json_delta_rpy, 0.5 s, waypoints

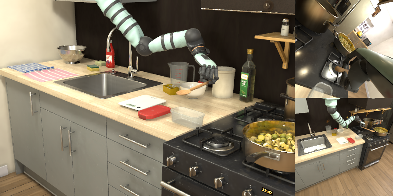R 635 12 1110, 4 -22 -97, 95 -29 11, 0, tips 15 36 107, 22 55 109, 5 45 62, -12 43 55, -28 40 51. Base. Camera 1387 -1376 1530, -59 75 -30, 79 62 0

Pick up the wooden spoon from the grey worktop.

{"arm": {"position": {"x": 0.5, "y": -0.7, "z": 0.5}, "thumb": {"thumb_x": 7.6, "thumb_y": 22.6, "thumb_z": -13.3}, "index": {"index_x": -1.0, "index_y": -23.3, "index_z": -19.3}, "ring": {"ring_x": 0.2, "ring_y": -0.8, "ring_z": 0.6}, "little": {"little_x": 0.2, "little_y": 0.1, "little_z": 0.0}}, "base": {"forward": 38.4, "left": -123.4, "turn_left": 9.5}}
